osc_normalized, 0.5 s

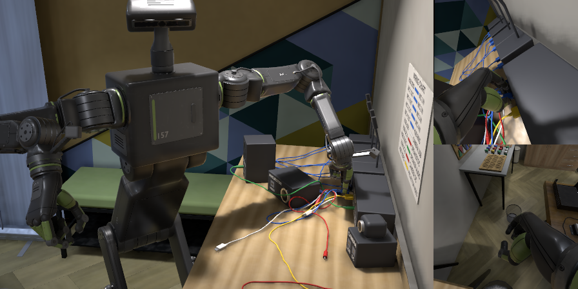R 422 -392 289, 29 46 -84, 60 -77 -22, 8, tips 18 31 106, 18 64 108, 6 44 74, -10 40 66, -21 39 60. L 187 595 49, 4 10 -99, 72 -69 -4, 8, tips 11 -33 124, 24 -55 126, 7 -58 126, -10 -43 56, -22 -41 51. Base. Camera 1278 -610 794, -80 50 -35, 53 85 0

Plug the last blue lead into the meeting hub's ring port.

[0.007, 0.006, -0.001, 0.000, 0.000, 0.000, 0.84, 0.000, 0.000, 0.000, 0.000, 0.000, 0.000, 0.000, 0.000, 0.000, 0.000, 0.000, 0.000, 0.000, 0.000, 0.000, -0.062, -0.059, 0.021, 0.000, 0.000, 0.000, 1.00, 0.010, 0.001, 0.000, 0.000, 0.000, 0.000, 0.000, 0.000, 0.000, 0.000, 0.000, 0.000, 0.000, 0.000, 0.000, 0.000, 0.000, 0.000]
